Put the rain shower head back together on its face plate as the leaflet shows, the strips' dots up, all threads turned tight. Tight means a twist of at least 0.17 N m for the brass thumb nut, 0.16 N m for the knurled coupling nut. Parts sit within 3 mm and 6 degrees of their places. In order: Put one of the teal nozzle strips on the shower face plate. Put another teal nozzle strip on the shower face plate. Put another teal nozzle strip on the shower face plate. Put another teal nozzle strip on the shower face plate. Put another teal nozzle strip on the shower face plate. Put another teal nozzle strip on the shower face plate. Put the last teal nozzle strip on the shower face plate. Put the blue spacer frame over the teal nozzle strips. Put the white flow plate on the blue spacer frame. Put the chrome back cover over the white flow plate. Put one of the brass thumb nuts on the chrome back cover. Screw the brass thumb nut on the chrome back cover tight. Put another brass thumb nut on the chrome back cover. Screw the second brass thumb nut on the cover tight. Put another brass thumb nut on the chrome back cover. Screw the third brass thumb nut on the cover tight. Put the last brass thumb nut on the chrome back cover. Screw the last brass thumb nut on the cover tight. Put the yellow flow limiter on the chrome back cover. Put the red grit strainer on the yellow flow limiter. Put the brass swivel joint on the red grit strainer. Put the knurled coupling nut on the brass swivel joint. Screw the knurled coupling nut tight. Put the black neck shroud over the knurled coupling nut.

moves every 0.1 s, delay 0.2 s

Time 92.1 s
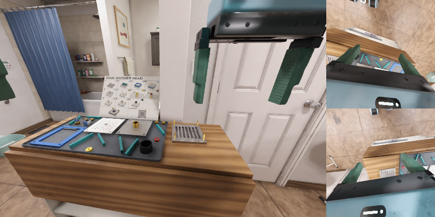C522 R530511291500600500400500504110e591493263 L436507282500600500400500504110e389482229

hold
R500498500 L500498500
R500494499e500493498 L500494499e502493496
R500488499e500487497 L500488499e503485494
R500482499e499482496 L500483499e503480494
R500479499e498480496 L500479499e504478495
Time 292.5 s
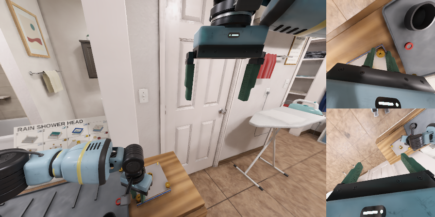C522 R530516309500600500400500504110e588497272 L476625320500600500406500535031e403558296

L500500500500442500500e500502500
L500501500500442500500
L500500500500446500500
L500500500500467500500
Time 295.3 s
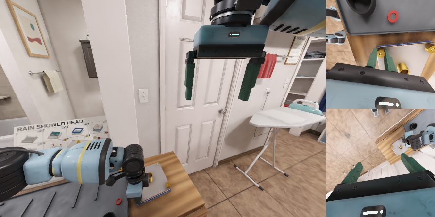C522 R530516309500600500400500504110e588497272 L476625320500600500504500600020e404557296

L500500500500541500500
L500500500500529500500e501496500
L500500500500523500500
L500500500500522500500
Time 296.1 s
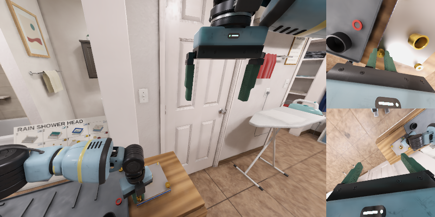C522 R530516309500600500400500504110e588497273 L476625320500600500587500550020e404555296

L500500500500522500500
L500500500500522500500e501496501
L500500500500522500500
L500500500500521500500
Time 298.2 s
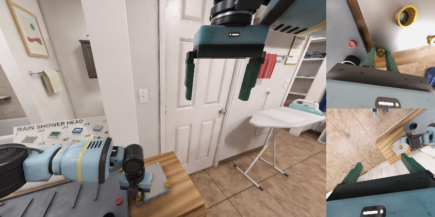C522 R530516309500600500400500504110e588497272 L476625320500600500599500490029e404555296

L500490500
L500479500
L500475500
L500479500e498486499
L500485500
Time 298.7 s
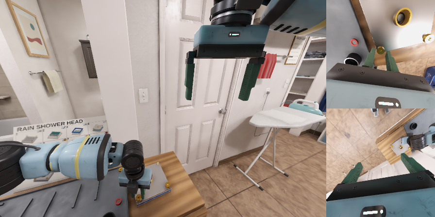C522 R530516309500600500400500504110e588497272 L476620320500600500599500489029e403553296

L500491500
L500496500
hold
hold
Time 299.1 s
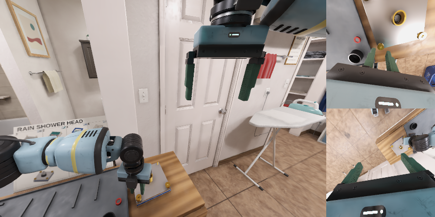C522 R530516309500600500400500504110e588497272 L476614320500600500599500489029e403548296

hold
B501498500
B503492500
B507484500
B510476500
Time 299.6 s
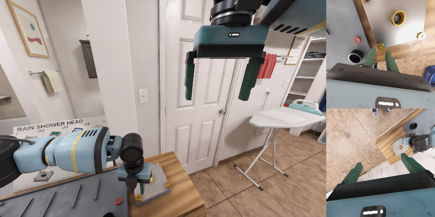C522 R530516309500600500400500504110e588497272 L476613320500600500599500489029e403548296

B512471500
B513470500
B512473500
L499500500 B509478500
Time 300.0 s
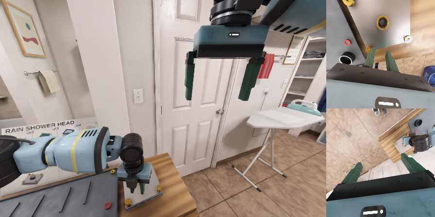C522 R530516309500600500400500504110e586497272 L476613320500600500599500489029e401548295

B506485500
B503493500
hold
hold
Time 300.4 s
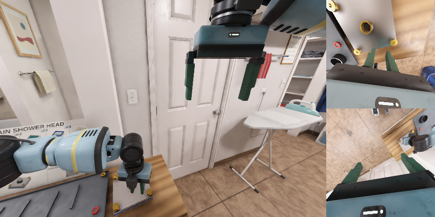C522 R530516309500600500400500504110e587497272 L476613320500600500599500489029e403548295

hold
hold
hold
hold
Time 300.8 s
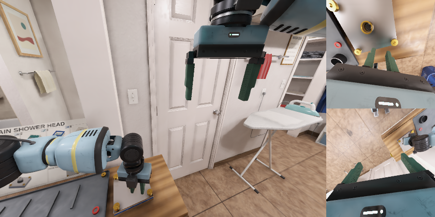C522 R530516309500600500400500504110e588497272 L476613320500600500599500489029e404548296

hold
L496500502500493500500
L492500504499485500500
L487501507499476500500
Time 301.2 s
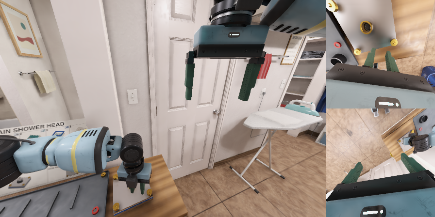C522 R530516309500600500400500504110e588497272 L476613320500600500600500491029e403548296

L482501510499468500500
L479501511498462499500e486500493
L479501511498458499500e485499492
L480501511499457499500e486500492
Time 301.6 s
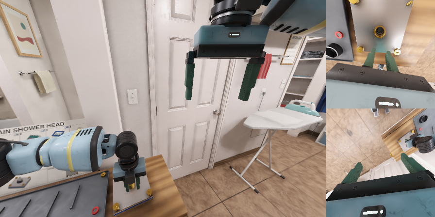C522 R530516309500600500400500504110e588497272 L470613324501600498595500531029e400549294

L481501511499457499500e487501492
L480502511499457499500e487501492
L480501511499457498500e486501491
L479501512499456498500e486501491
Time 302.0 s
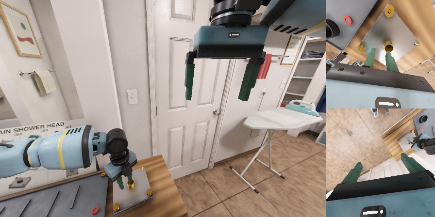C522 R530516309500600500400500504110e588497273 L461614329504600498557500582029e394549291

L479500513500456498500e487500491
L479501512500457498500e488501491
L479500511500457498500e489500491
L479502510501457498500e489500491
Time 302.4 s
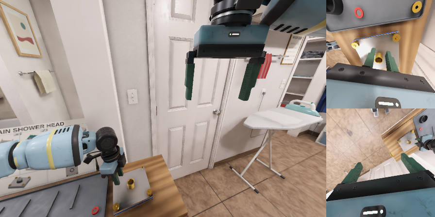C522 R530516309500600500400500504110e588497272 L453614333507600500503500600029e388549287

L479502510501457499500e490500492
L479501510501457499500e491500493
L479500511502457499500e492500493
L478501512502457499500e493500493
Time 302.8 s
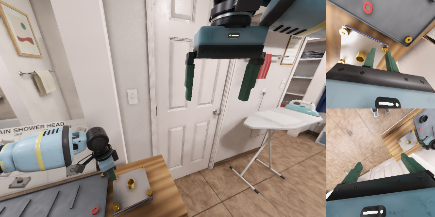C522 R530516309500600500400500504110e588497272 L443615338508599507435500576029e383550283

L477501513502456499500e496499496
L476502513501456499500e497500497
L476502515502458500500e499501499
L480504514502462500500e502501502
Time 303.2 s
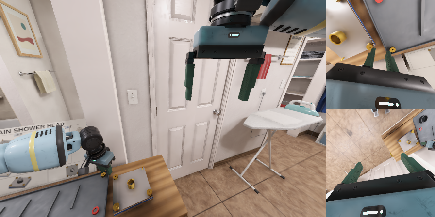C522 R530516309500600500400500504110e588497272 L433616344503599513402500520029e380550280

L484509510502469500500
L490513506501482500500
L495516503
L498514501500499501500
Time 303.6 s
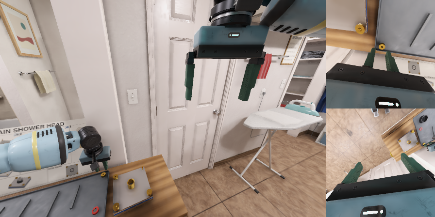C522 R530516309500600500400500504110e588497272 L425618349496599515405500469029e380550281

L500508500
L500504500
hold
hold
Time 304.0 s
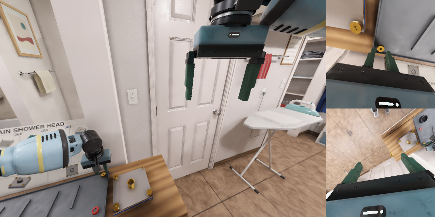C522 R530516309500600500400500504110e588497272 L424623350494599515406500467029e381553281

hold
L500498503503506500471
L499498505506511501500
L499504504506510501500
L499510503504508501500
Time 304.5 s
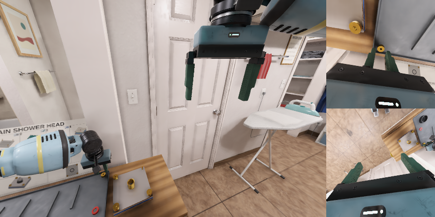C522 R530516309500600500400500504110e588497272 L424623350495598517405500470021e381553281

L500510502
L500507501
L500504501
hold
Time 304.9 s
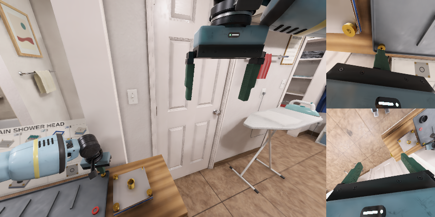C522 R530516309500600500400500504110e588497272 L424626352496597523402500482000e379555280

L500500500
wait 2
L500502500
L500503500501500500500
L500504500
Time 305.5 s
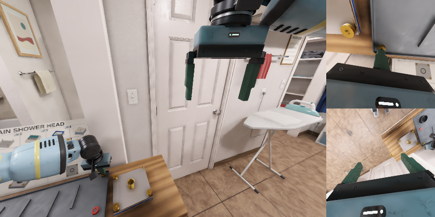C522 R530516309500600500400500504110e588497272 L424627352496597523402500482000e380555280

L500504500
L500504500
L500500500
hold
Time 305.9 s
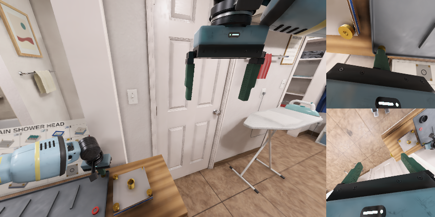C522 R530516309500600500400500504110e588497272 L424628352496597524402500482000e379556280

hold
hold
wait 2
L500501500
hold
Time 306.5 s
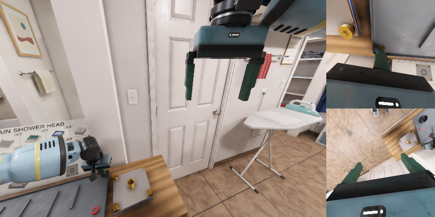C522 R530516309500600500400500504110e588497272 L424628352496597524402500482000e379556280

hold
L500501499
L501501498
L502501497
L502501496
L502501496
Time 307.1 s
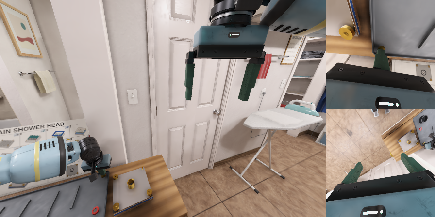C522 R530516309500600500400500504110e588497272 L424628351496597524402500482000e379556280

L501501497
hold
hold
L500501500
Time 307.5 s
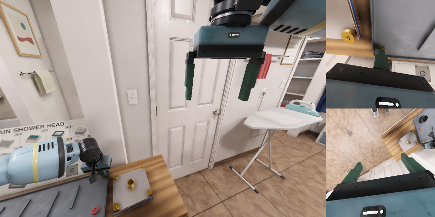C522 R530516309500600500400500504110e588497272 L425628350496597524402500482000e379556279

L500500500
L500493500
L500486500499500500537
L500486499496501500500
L500492498493502500500
L500497499494502499500
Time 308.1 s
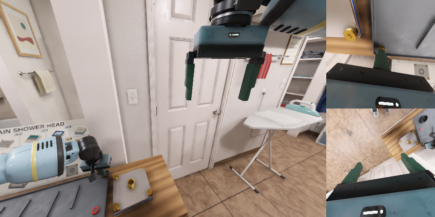C522 R530516309500600500400500504110e588497272 L425626350496597524402500482000e378555279

L500499499496501499500
hold
hold
hold
